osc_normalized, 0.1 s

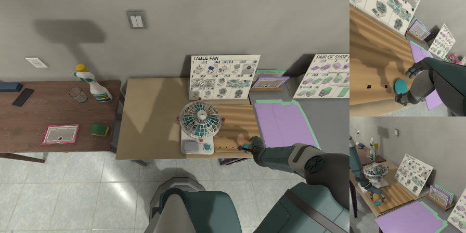R 379 427 53, 1 -1 -100, 60 80 0, 60, tips 15 10 124, 21 84 126, 4 84 125. Base. Head 90 65. Camera -60 234 884, 0 42 -91, 100 0 0

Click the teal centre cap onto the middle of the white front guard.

[0.006, -0.002, -0.039, 0.000, 0.000, 0.000, -0.24, 0.000, 0.000, 0.000, 0.000, 0.000, 0.000, 0.000, 0.000, 0.000, 0.000, 0.000, 0.000, 0.000, 0.000]
